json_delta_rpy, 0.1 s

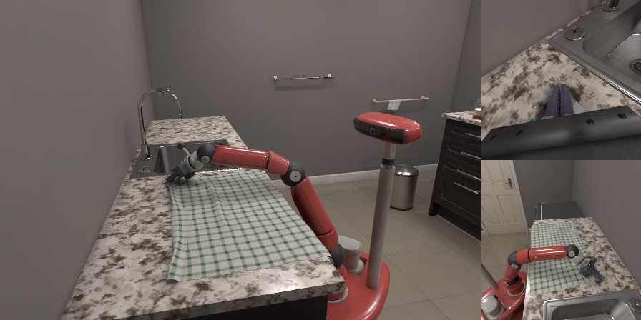R 329 -612 929, 18 -80 -58, -97 -22 1, 2. Camera 1134 317 1415, -77 -54 -33, -57 82 -3

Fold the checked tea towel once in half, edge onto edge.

{"arm": {"grip": 0.00}}
